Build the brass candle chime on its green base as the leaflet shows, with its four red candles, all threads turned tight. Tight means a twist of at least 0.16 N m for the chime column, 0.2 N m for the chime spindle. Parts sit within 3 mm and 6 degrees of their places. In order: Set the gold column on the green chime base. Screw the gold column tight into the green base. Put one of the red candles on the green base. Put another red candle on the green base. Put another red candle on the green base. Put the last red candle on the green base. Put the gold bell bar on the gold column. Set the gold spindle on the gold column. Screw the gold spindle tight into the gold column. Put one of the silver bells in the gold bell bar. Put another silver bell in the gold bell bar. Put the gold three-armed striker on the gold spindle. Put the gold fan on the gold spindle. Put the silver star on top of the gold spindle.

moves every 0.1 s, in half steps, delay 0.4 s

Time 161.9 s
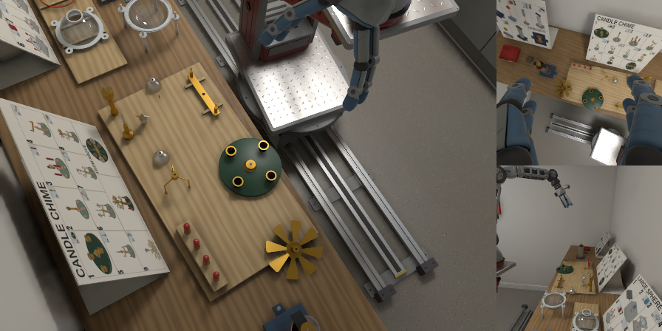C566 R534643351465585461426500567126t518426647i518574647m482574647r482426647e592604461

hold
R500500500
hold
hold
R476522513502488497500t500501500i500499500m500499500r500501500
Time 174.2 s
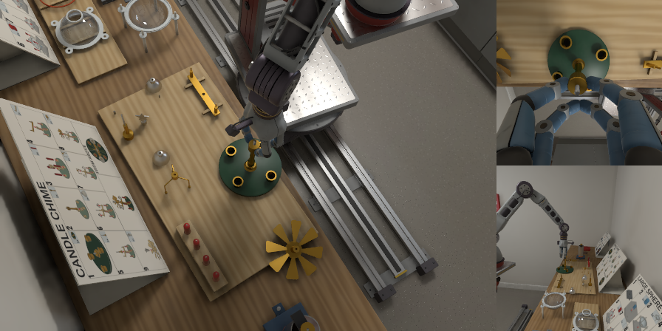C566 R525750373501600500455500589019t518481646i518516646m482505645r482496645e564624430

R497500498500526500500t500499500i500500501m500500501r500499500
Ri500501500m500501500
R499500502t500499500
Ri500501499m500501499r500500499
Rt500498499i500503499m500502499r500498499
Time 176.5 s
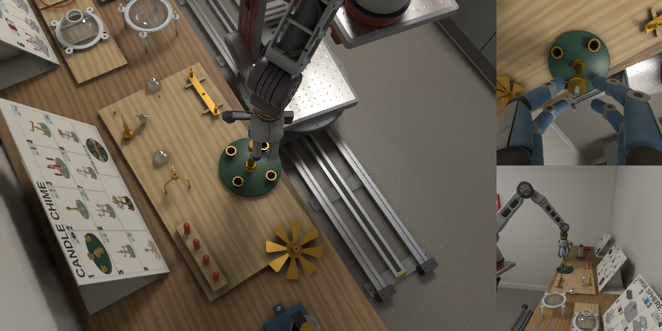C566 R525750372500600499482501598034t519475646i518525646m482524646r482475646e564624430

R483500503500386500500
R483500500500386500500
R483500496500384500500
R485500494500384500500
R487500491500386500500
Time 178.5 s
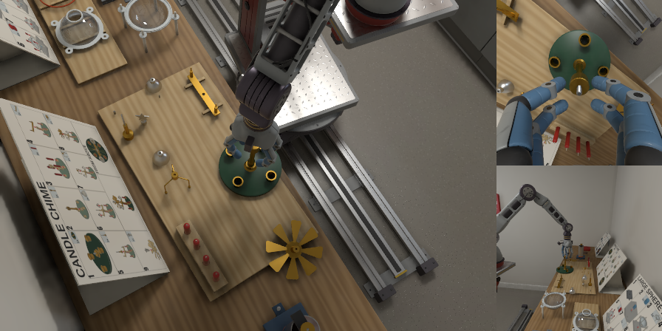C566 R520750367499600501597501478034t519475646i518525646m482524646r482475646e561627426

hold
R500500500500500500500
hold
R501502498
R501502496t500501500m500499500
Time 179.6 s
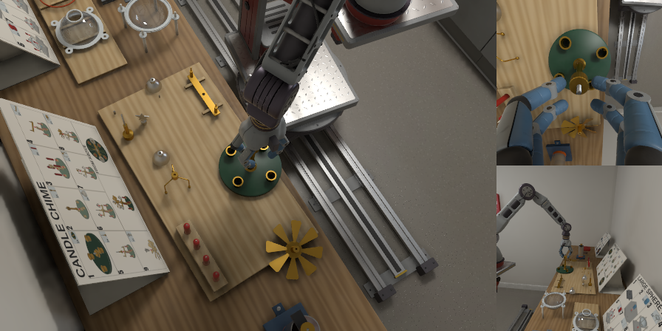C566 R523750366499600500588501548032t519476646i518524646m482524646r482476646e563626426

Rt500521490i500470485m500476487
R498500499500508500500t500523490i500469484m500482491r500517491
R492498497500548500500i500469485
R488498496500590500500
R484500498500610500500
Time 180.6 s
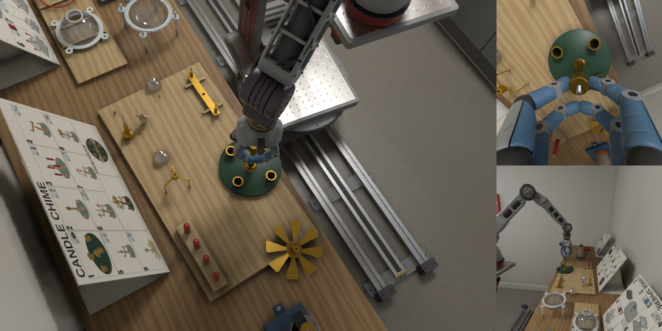C566 R521750366499600500600501494019t519483646i518518646m482505641r482494641e562627426

R492500514498614499500
R496500517498614499500
R500498517500614500500
R503498517500614500500
R507500515498614499500
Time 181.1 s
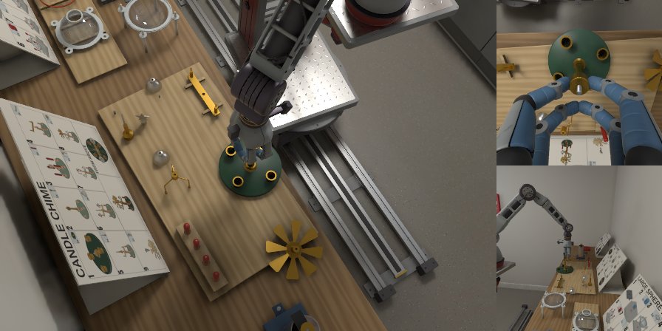C566 R517750369499600500543500410019t519483646i518518646m482505641r482494641e560627427

R508500513498614499500
R512498511500614500500
R514498508500614500500
R517500504498614499500
R516500502498614499500
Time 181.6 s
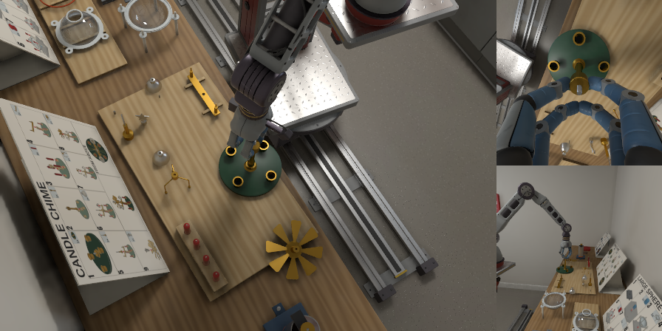C566 R518750373499600500442500419019t519483646i518518646m482505641r482494641e560625430

R516498499500614500500
R515498493500614500500
R514500490498614499500
R511500488498614499500
R508498486500614500500
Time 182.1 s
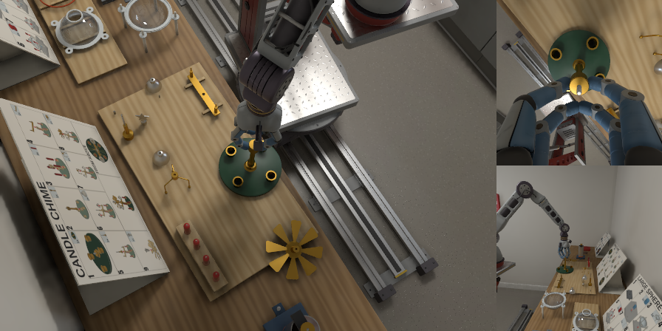C566 R522750375500600500401500512019t519483646i518518646m482505641r482494641e562624431

R506498485500614500500
R502500484500614500500
R499500484500606500500t500517493i500475489m500487493r500513494
R500498490500568500500t500506498i500491497m500495498r500505498
Rt500499500i500500501m500501500r500499500
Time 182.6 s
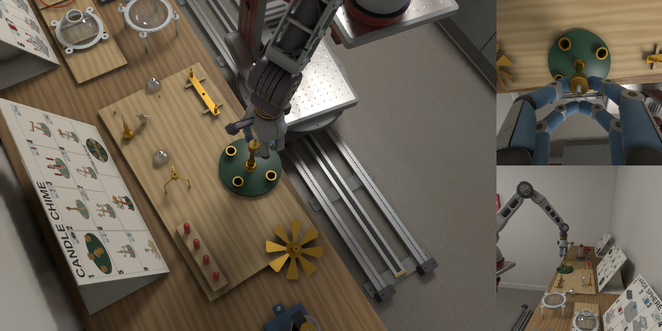C566 R525750372500600500463500593019t518482646i518518646m482505641r482494641e564624429

R500500500i500501500
hold
Rt500500499i500501500m500501500r500500499
Rt500498500i500502500m500502500r500498500
Rt500494500i500506500m500510502r500490502
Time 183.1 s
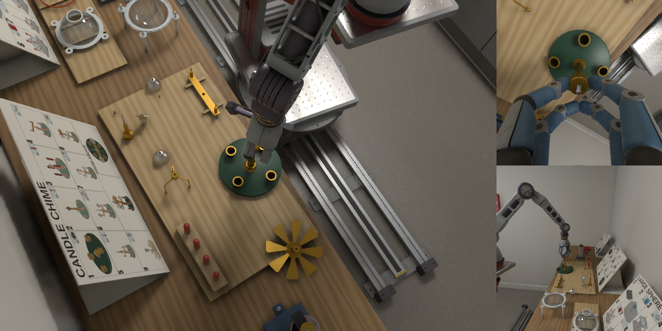C566 R525750369499600500534500594022t518481647i518519646m482506642r482493642e564625428

Rt500493500m500514503r500487503
Rt500496500i500504500m500514504r500487504
Rt500500501i500501500m500510503r500491503
Rt500501500
R500500500500494500500t500501500m500503501r500497501
R500500507500454500500
R502500514500410500500
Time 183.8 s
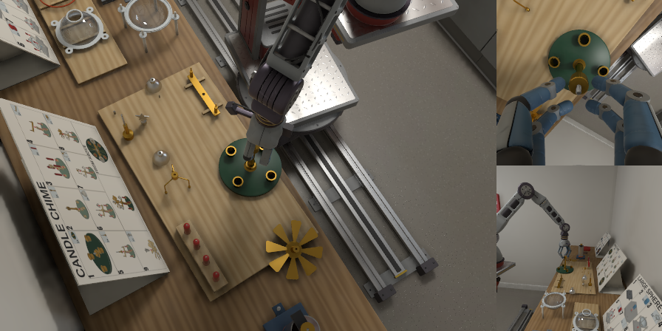C566 R525750369499600500533500594036t518474646i518525647m482519645r482481644e564625428

R500500517500390500500m500501500
R497500518500386500500
R491500516500384500500
R488500514502384501500
R486500512502386501500
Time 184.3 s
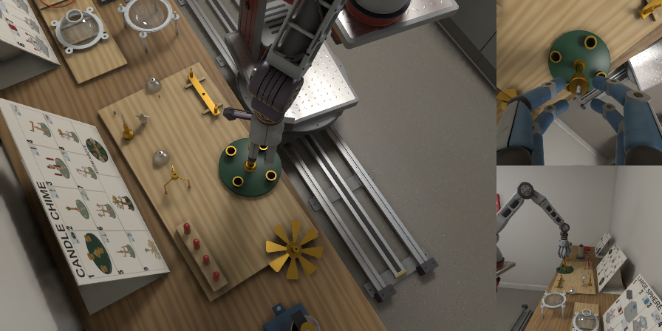C566 R525750370499600500500500600034t518475647i518525647m482524647r482476646e564624429

R486500510500386500500
R483500503500386500500
R483500500500386500500
R482500497500386500500
R483500493500386500500
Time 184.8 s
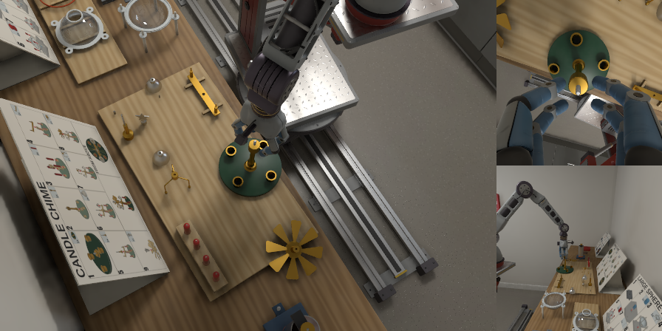C566 R523750374499600500412499547034t518475647i518525647m482525647r482476646e563624430

R485500490502386501500
R489500487500386503500
R493500485499384502500
R494500484500384500500
R498500482500386500500
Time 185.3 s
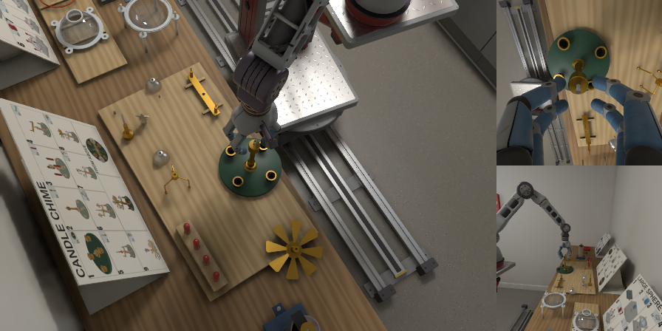C566 R519750374500600500416500445034t518475647i518525647m482525647r482476646e561625430

R503500482500386500500
R506500485502386501500
R508500486502386501500
R512500486500386500500
R514500490500386500500
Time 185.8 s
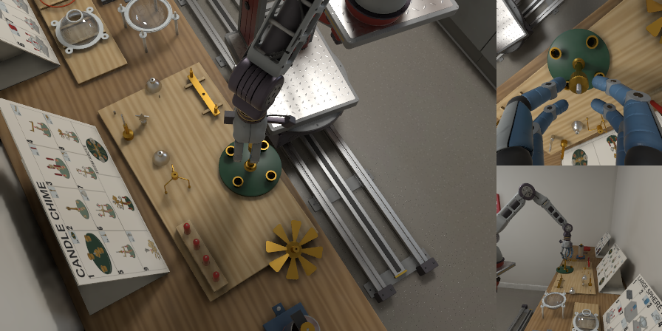C566 R517750370500600500509500400034t518475647i518525647m482525647r482476646e560627428

R516500494500386500500
R517500497500386500500
R517500500499386502500
R515500503499394502500
R510500503500434500500
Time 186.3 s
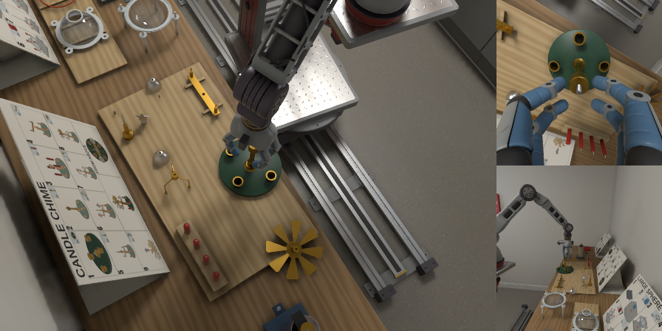C566 R519750367500600500587500450034t518475647i518525647m482525647r482476646e561628426

R504500501500476500500
R502500501
hold
Rt500502500i500498500m500498500r500501500
Rt500505500i500495500m500495500r500505500
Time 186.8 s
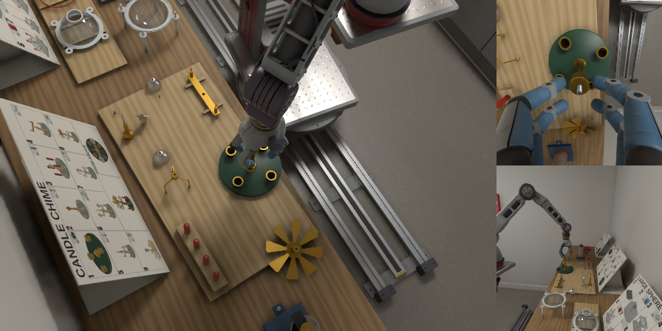C566 R523750366500600500587500549034t518475647i518525647m482525647r482476646e563627426

Rt500508500i500491500m500491500r500508500
Rt500505500i500495500m500495500r500505500
Rt500505500i500495500m500495500r500505500
Rt500502499i500498499m500498499r500501499
Rt500510496i500485494m500487495r500512495
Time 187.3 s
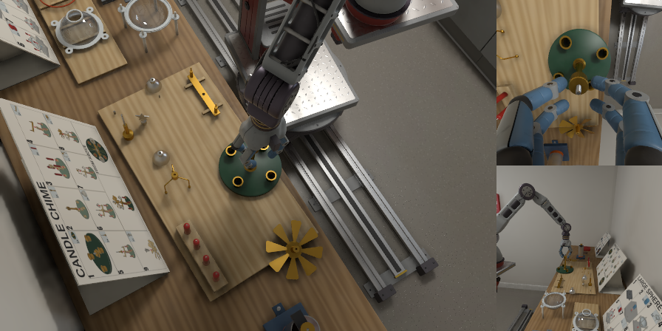C566 R523750367500600499586501551029t518478647i518523647m482522647r482478646e563626426

Rt500518492i500474488m500476489r500523489
R498500499500508500500t500523489i500467483m500471484r500528485
R492500497500546500500i500468484m500480489r500520490
R486500495501590498500t500523490i500468484
R484500498501610498500
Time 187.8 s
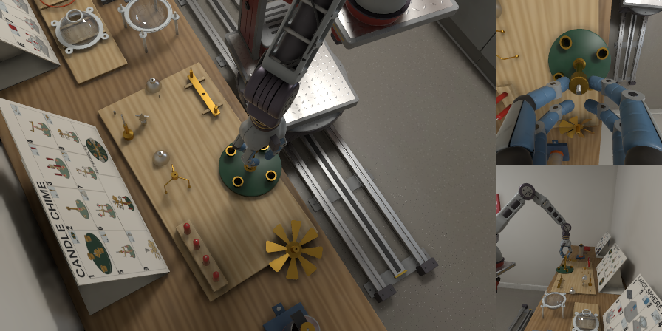C566 R523750367500600499586501550021t518482646i518519646m482511644r482488644e563626426

R482500502500614500500
R484500506502614501500
R484500508500614500500
R486500512500616500500
R490498515500616500500
